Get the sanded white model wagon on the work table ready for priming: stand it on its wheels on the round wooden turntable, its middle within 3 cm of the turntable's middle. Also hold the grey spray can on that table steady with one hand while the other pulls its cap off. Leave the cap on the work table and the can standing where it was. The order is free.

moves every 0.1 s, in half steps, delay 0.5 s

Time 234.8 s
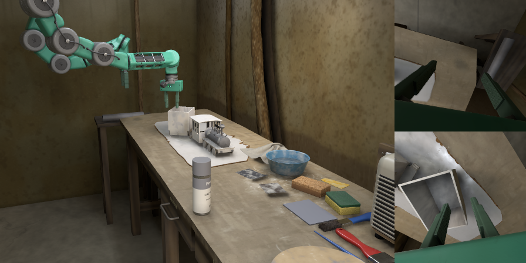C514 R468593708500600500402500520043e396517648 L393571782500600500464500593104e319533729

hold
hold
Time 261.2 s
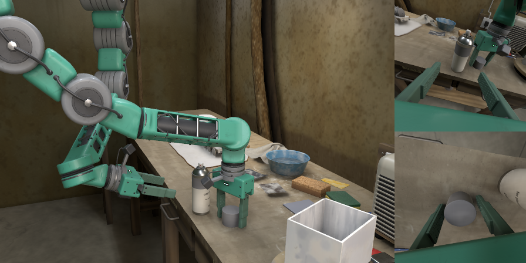C514 R525624477500600500432500573068e443530443 L483600484586535538541500409085e431538545

R499392502
R500414500
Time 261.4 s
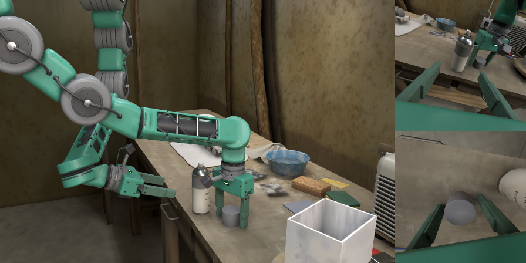C514 R525622477500600500432500573081e442530443 L483600484586535538541500409085e431538545

R500438500
R498470499
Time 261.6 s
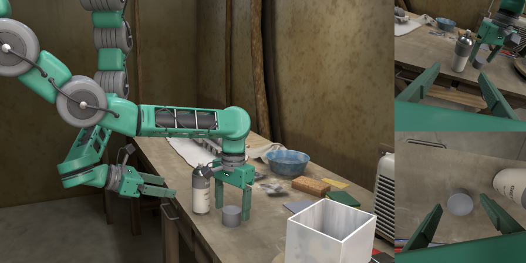C514 R525614477500600500432500573085e440531442 L483600484586535538541500409085e431538545

hold
hold
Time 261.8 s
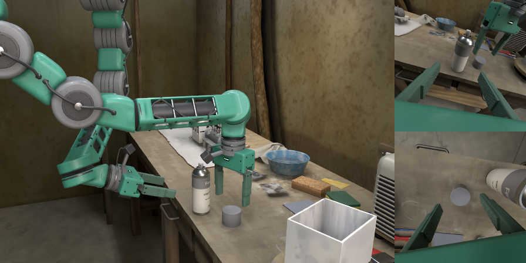C514 R525603477500600500432500573085e438531441 L483600484586535538541500409085e431538545

R500500500
hold
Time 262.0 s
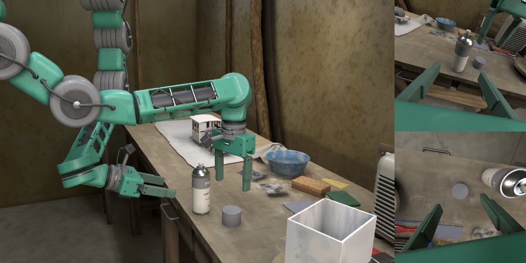C514 R525594477500600500432500573085e438530441 L483600484586535538541500409085e431538545

hold
hold
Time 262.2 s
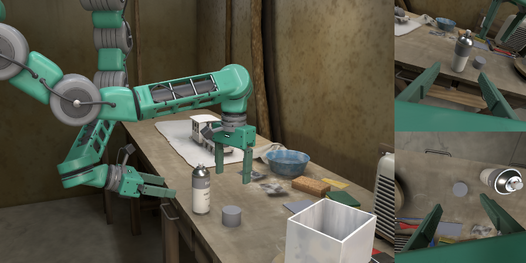C514 R525590477500600500432500573085e438530441 L483600484586535538541500409085e431538545

hold
hold
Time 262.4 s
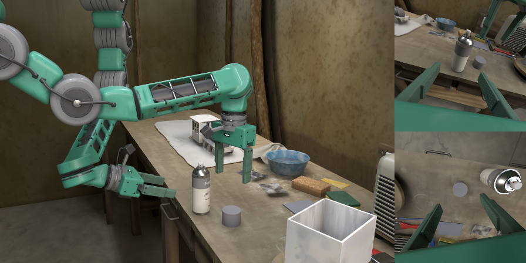C514 R525590477500600500432500573085e438530441 L483600484586535538541500409085e431538545

hold
hold
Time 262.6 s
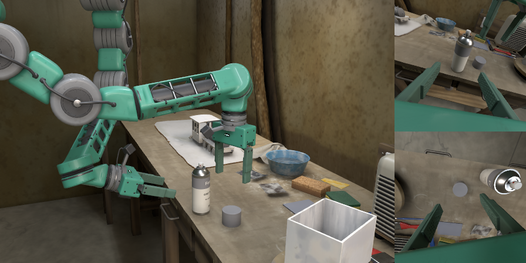C514 R525590477500600500432500573085e438530441 L483600484586535538541500409085e431538545

hold
hold
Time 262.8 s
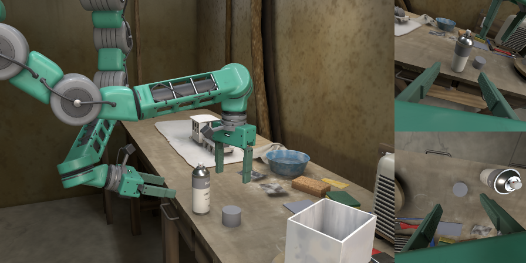C514 R525590477500600500432500573085e438530441 L483600484586535538541500409085e431538545

hold
hold
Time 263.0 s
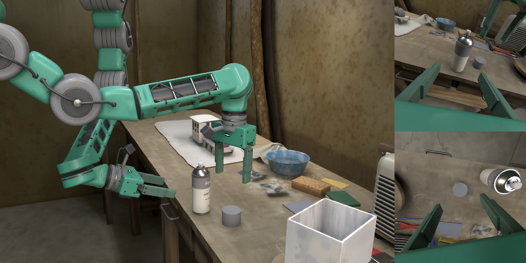C514 R525590477500600500432500573085e438530441 L483600484586535538541500409085e431538545

done
